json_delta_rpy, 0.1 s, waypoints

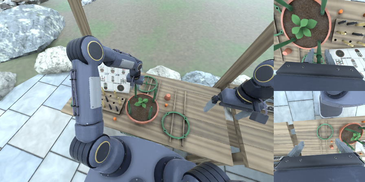R 321 -260 483, 0 0 -100, 0 100 0, 110. L 515 169 248, -1 0 -100, 0 100 0, 36. Base. Camera 43 20 900, 56 16 -81, 28 -96 0

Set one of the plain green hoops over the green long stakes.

{"right": {"position": {"x": -0.5, "y": 0.5, "z": 0.3}, "rotation": {"roll": 0.0, "pitch": -0.1, "yaw": 0.0}}, "left": {"position": {"x": 0.0, "y": -0.5, "z": 44.3}, "rotation": {"roll": 0.1, "pitch": -0.3, "yaw": -0.2}, "grip": 0.37}, "base": {"forward": 0.4, "left": -0.2, "turn_left": 0.0}}
